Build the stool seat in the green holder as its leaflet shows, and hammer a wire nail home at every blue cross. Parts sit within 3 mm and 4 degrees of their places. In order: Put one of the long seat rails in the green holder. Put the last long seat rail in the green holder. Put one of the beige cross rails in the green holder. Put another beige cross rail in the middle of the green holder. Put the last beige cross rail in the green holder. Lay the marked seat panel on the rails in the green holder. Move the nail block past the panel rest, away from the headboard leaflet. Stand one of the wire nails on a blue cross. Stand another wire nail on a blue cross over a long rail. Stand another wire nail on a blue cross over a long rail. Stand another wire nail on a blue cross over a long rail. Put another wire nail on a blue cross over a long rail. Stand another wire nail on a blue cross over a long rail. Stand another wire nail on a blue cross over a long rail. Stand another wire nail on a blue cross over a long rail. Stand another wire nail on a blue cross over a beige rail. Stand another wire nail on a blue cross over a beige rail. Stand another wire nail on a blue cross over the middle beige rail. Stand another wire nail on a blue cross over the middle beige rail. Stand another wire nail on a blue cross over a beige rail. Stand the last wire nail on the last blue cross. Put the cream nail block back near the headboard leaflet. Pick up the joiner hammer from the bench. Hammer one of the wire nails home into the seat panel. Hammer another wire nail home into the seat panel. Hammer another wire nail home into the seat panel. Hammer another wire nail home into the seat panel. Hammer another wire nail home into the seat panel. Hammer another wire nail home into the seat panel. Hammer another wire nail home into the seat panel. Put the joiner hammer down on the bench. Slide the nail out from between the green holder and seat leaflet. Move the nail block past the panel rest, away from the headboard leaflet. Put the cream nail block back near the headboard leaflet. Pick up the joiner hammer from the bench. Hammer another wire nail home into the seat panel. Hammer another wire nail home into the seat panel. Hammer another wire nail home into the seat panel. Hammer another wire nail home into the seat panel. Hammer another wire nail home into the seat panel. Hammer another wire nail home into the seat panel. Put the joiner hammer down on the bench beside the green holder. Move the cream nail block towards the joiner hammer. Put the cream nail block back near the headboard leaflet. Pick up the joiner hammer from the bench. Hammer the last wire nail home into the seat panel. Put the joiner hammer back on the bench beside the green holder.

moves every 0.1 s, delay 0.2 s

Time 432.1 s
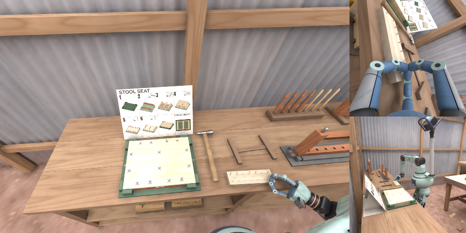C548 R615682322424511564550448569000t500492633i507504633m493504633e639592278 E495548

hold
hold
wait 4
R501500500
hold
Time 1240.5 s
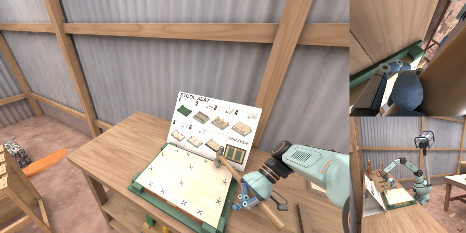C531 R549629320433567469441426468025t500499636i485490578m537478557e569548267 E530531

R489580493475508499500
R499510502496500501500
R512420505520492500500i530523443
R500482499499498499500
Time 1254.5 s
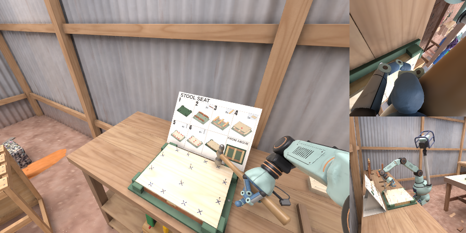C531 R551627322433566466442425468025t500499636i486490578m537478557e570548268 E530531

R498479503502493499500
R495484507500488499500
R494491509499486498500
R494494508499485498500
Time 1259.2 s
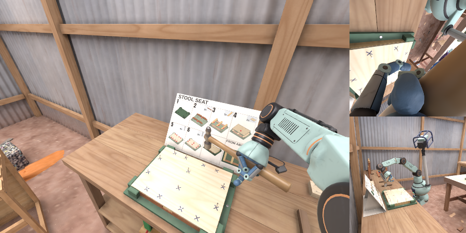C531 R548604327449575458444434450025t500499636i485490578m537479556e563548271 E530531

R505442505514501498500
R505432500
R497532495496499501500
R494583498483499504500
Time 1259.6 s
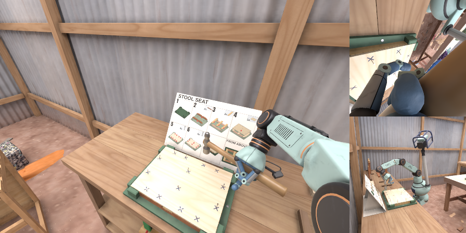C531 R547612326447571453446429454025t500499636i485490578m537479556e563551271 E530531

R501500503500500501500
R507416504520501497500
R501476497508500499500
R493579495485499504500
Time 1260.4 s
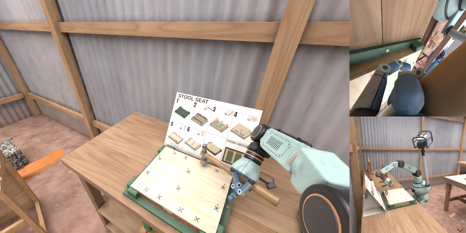C531 R546620325447568450447427457025t500499636i485490578m537479556e563557274 E530531

R493588497482498505500
R499520503496500501500
R505451505511501497500
R503464503
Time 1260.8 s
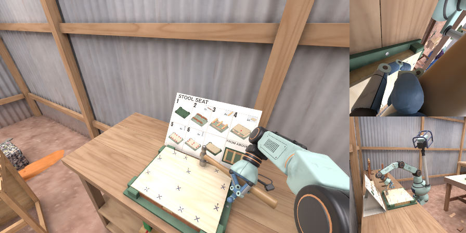C531 R545627324446564446449424460025t500499636i485490578m537479556e563560276 E530531

R500502502500500500500
R499515500497500501500
R499509499
R500503499501500500500i530524442
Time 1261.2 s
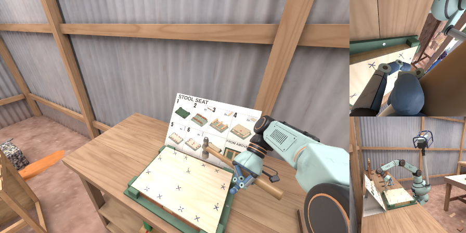C531 R546618326447569450446428457025t500499636i485490578m537479556e563554273 E530531

hold
hold
hold
hold
hold
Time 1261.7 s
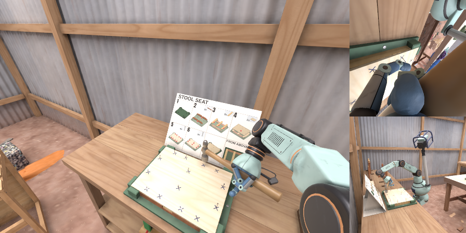C531 R546620326447568449446427458025t500499636i485490578m537479556e563556275 E530531

hold
R503490494502502501500
R507481485502504501500
R512472476502508501500
R515466471501511501500
R516467469501516501500
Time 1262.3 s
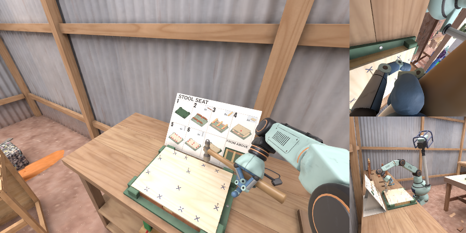C531 R548616323446568450445427460025t500499636i485490578m537479556e564552272 E530531

R515473469502522500500
R513478471503524500500
R511481474503524501500
R510484478503523501500
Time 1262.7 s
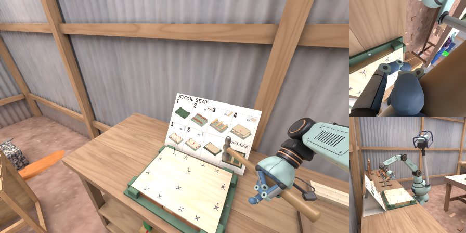C531 R554604310435567465437426476025t500499636i485490578m537479556e567534255 E530531

R511485480502523500500m443528464
R511487483502524499500
R511489488503524499500
R512492495503524499500
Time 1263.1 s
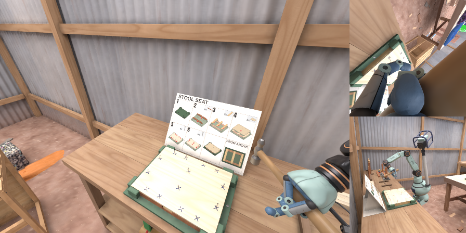C531 R558597301426566491434425499025t500499636i485490578m537479556e566521236 E530531

R512495500502524499500
R512496502502524499500
R512496503502523498500
R510497503502522498500
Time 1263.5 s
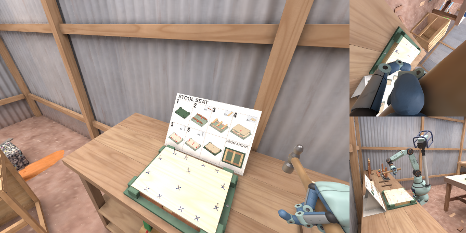C531 R563594299427566520438425523025t500499636i485490578m537479556e561515224 E530531

R509497503502520498500
R507497502502515498500
R505498501502510497500
R503499501501505497500
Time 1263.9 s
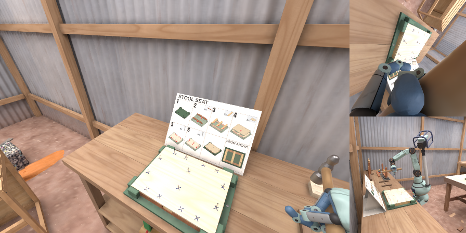C531 R568593301438565543450424542025t500499636i485490578m537479556e555512217 E530531

hold
R500499500501500497500i529525443
R500499499501500496500
R500498499500500496500
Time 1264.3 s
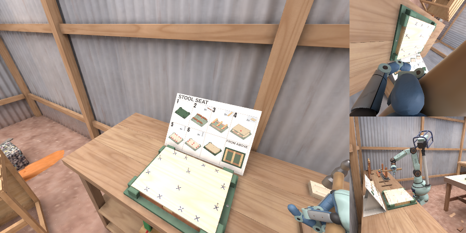C531 R570592302442565549454424547025t500499636i485490578m537479556e553511215 E530531

hold
hold
hold
B500502500
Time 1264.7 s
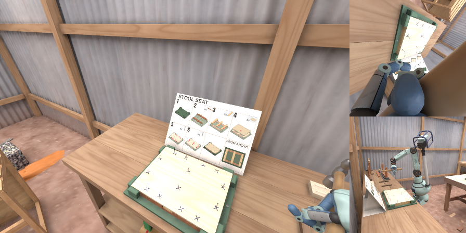C531 R570592302444567549453426547025t500499636i485490578m537479556e553511214 E530531

R500499500501500497500i529525443 B500504500
B500507500
B500510500
B499514500
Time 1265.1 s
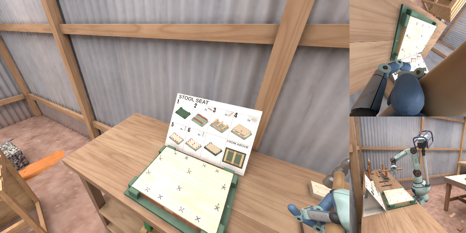C531 R570592302444567549452426547025t500499636i485490578m537479556e553511214 E530531

B499517500
B500519500
B500521500
Ri529524443 B500524500
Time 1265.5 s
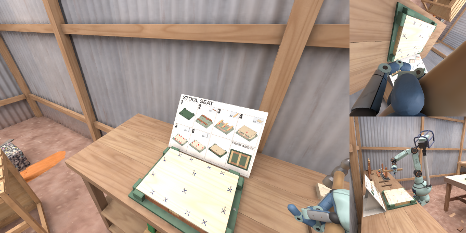C531 R570592302444567549452426547025t500499636i485490578m537479556e554511213 E530531

B499527500
B499529500
B499530500
B499532500
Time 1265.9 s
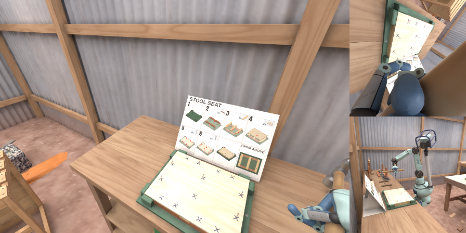C531 R570592302444567549452426547025t500499636i485490578m537479556e554511213 E530531

B499534500
B500536500
B500537500
B499538500
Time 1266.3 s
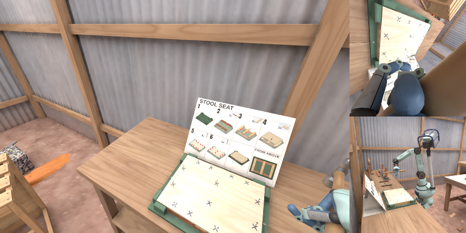C531 R570592302444567549452426547025t500499636i485490578m537479556e555511213 E530531

B499538500
B499539500
B499539500
B499539500
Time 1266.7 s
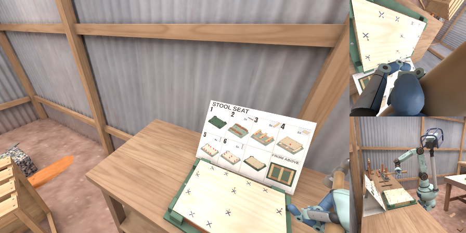C531 R570592302444567549452426547025t500499636i485490578m537479556e555511213 E530531

B499539500
B499539500
B499538500
B500537500
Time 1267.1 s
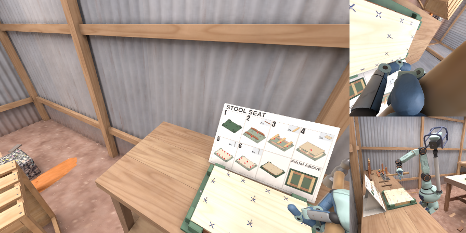C531 R570592302444567549452426547025t500499636i485490578m537479556e555511213 E530531

Ri530524442 B500536500
B499535500
B499533500
B499531500
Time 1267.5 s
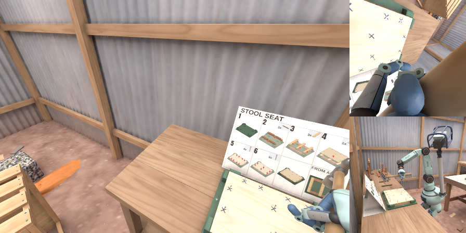C531 R570592302444567549452426547025t500499636i485490578m537479556e553511214 E530531

B499529500
B500527500
B500524500
B500522500
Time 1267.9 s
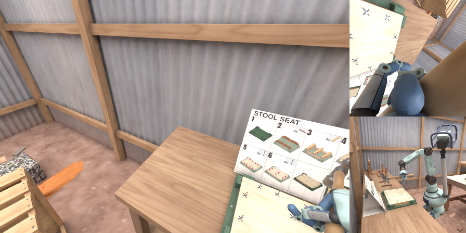C531 R570592302444567549452426547025t500499636i485490578m537479556e554511213 E530531

B499520500
B499517500
B500514500
B500511500
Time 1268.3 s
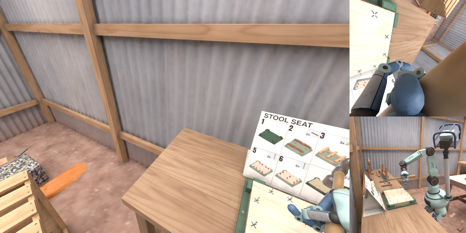C531 R570592302444567549452426547025t500499636i485490578m537479556e554511213 E530531

B500508500
B500505500
hold
hold
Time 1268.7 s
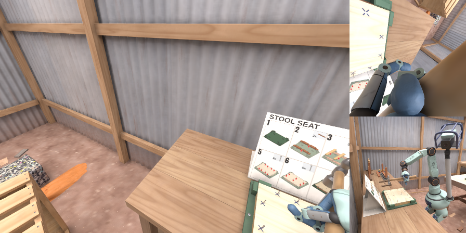C531 R570592302444567549452426547025t500499636i485490578m537479556e553511214 E530531

B500501500
B500503500
B500504500
B500505500
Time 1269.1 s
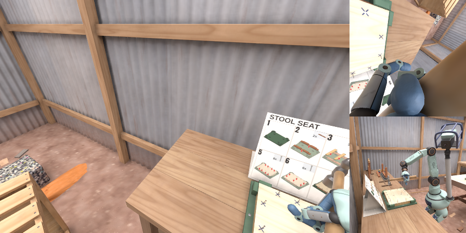C531 R570592302444567549452426547025t500499636i485490578m537479556e553511214 E530531

B500506500
B499506500
B499507500
B500508500
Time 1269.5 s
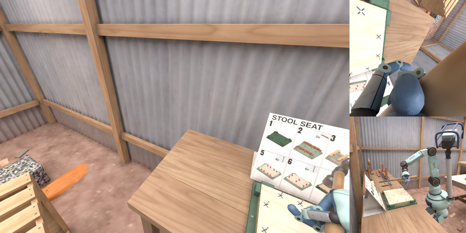C531 R570592302444567549452426547025t500499636i485490578m537479556e553511214 E530531

B500508500
B500509500
B500510500
B500510500
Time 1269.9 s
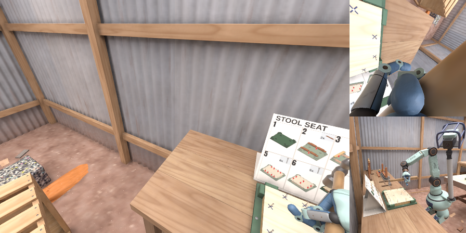C531 R570592302444567549452426547025t500499636i485490578m537479556e553511213 E530531

B500510500
B500510500
B500510500
B499511500
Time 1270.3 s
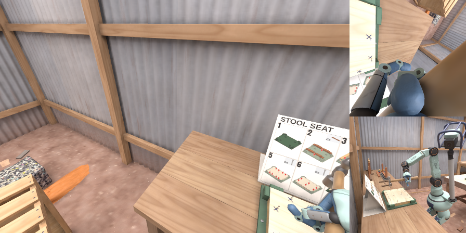C531 R570592302444567549452426547025t500499636i485490578m537479556e553511214 E530531

B499511500
B500510500
B500510500
B500510500
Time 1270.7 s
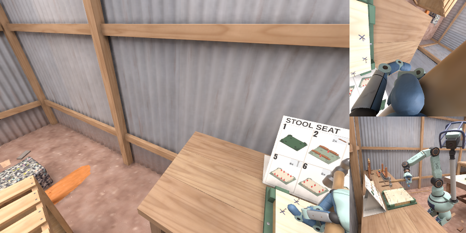C531 R570592302444567549452426547025t500499636i485490578m537479556e553511214 E530531

B500509500
B500508500
B500508500
B500507500
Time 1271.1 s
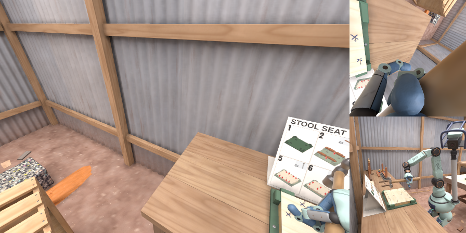C531 R570592302444567549452426547025t500499636i485490578m537479556e553511214 E530531

B500507500
B500506500
B500504500
B500503500
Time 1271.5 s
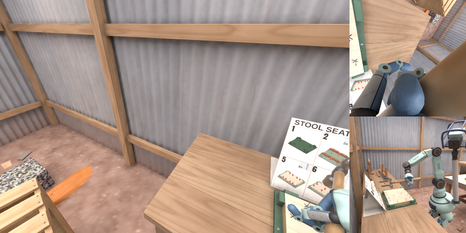C531 R570592302444567549452426547025t500499636i485490578m537479556e553511214 E530531

R501499499 B500503500
hold
Rm443527464
hold
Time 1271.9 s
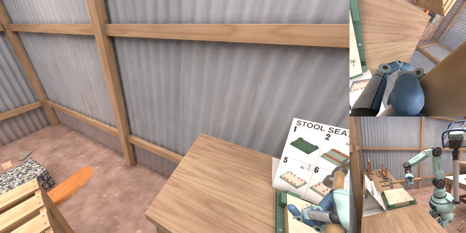C531 R570592302444567549452426547025t500499636i485490578m537479556e553511214 E530531

hold
B499501500
hold
B500502500
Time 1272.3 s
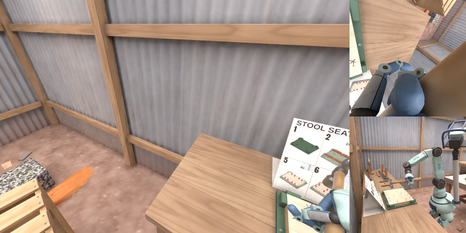C531 R570592302444567549452426547025t500499636i485490578m537479556e553511214 E530531

B500502500
B500503500
B500503500
B500503500
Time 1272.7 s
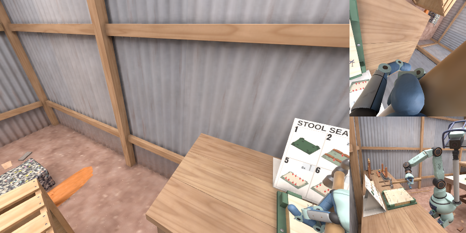C531 R570592302444567549452426547025t500499636i485490578m537479556e553511214 E530531

B500503500
B500504500
B500504500
B500504500
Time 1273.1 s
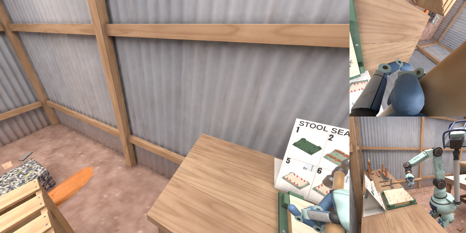C531 R570592302444567549452426547025t500499636i485490578m537479556e553511214 E530531

B500504500
Rm443528464 B500504500
B500505500
B500505500
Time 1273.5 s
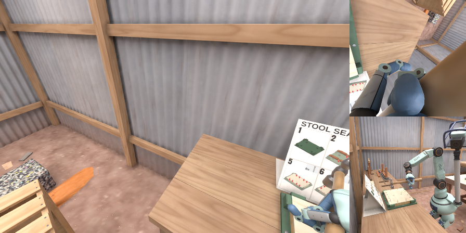C531 R570592302444567549452426547025t500499636i485490578m537479556e553511214 E530531

B500505500
B500505500
B500505500
B500505500
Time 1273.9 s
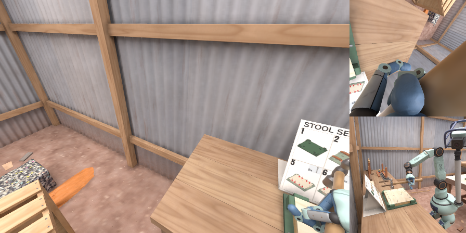C531 R570592302444567549452426547025t500499636i485490578m537479556e553511214 E530531

B500506500
B500506500
B500506500
B500505500
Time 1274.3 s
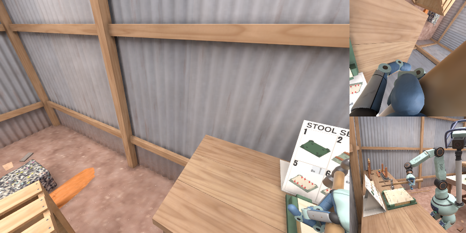C531 R570592302444567549452426547025t500499636i485490578m537479556e553511214 E530531

B499505500
B499505500
hold
B500493500
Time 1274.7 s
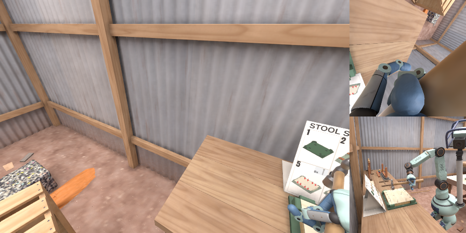C531 R570592302444567549452426547025t500499636i485490578m537479556e553511214 E530531

B500488500
hold
hold
hold
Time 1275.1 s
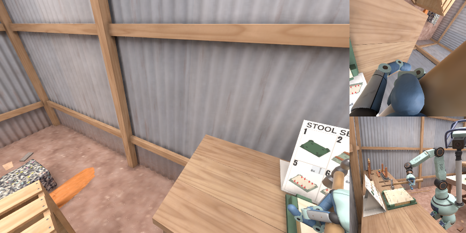C531 R570593302444567549452426547025t500499636i485490578m537479556e552511215 E530531

hold
hold
hold
hold
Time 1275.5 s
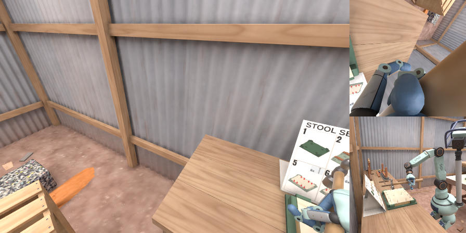C531 R570592302444567549452426547025t500499636i485490578m537479556e553511214 E530531

hold
hold
hold
hold
Ri530524443m443528463
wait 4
Rm442528463
hold
R500502500
R501509500m443528463e500510501
R501517500m443528464e500519502
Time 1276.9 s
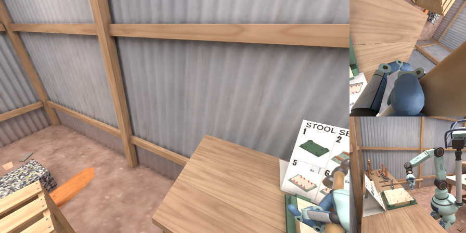C531 R570592302444567549452426547025t500499636i485490578m537479556e553511214 E530531

R500523500e500523502
R500523500e500522502
R500519500e499521501
R500516500e497520500
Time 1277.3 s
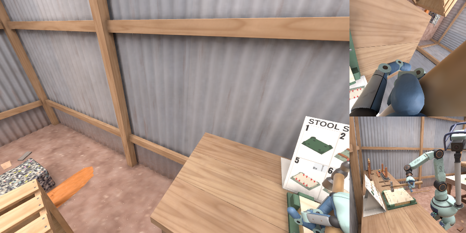C531 R569594300444567548452426547025t500499636i485490578m537479556e552511213 E530531

R500516499e497519499
R499515498e497518499
R499511498e496516498
Re496510497
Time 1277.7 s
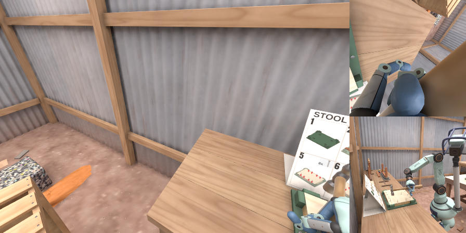C531 R568593298444567549452426547025t500499636i485490578m537479556e550511211 E530531

hold
hold
hold
hold
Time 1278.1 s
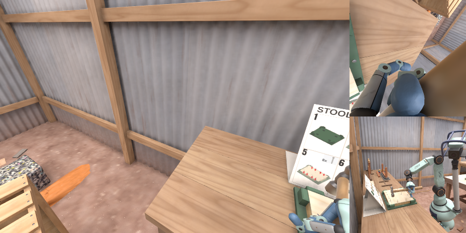C531 R567591296444567549452426547025t500499636i485490578m537479556e548510209 E530531

E497501
E481503
E454506
E421510
E391514
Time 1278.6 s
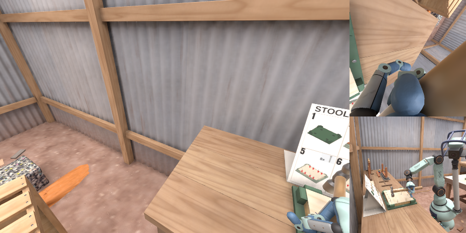C531 R566592297443567548452426547025t500499636i485490578m537479556e549510210 E530532

E367517
E353518
E350519
E358518
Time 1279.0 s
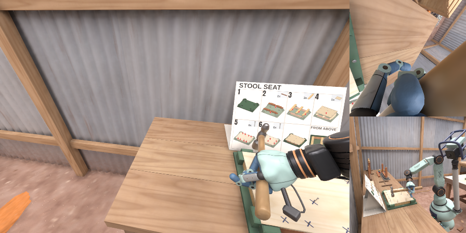C534 R539591316430567526439426527025t500499636i485490578m537479556e552509228 E510534

E377516
E405512
E440507
Rm443528463
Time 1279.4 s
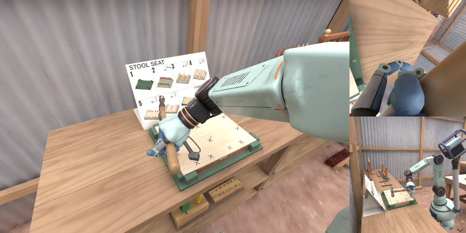C539 R473589321430567475436426481025t500499636i485490578m537479556e540507262 E469539

hold
hold
hold
hold
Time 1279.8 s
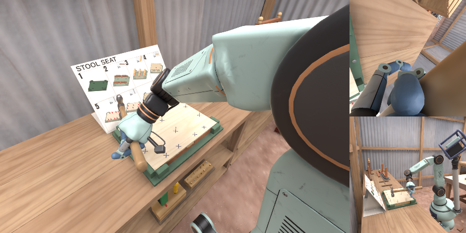C540 R455588314437567461441426469025t500499636i485490578m537479556e533507270 E458541

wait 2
E507502
Rm442528463 E522505
E545509
E571513
Ri531524444 E597517
